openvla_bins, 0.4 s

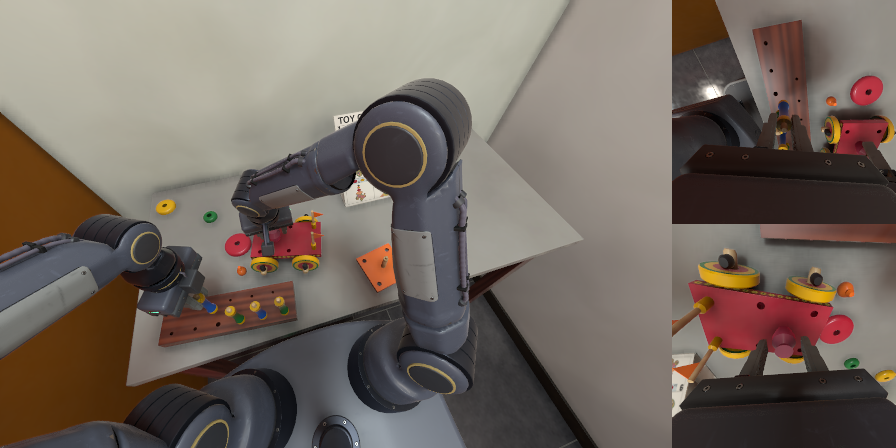R -168 21 673, -9 34 93, -95 25 -18, 47. L -281 151 512, 0 57 82, 5 -82 56, 20. Base. Camera 669, 0 -57 -82

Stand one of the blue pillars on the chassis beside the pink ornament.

159 107 98 126 128 128 110 150 50 144 127 123 121 1 128 128 128
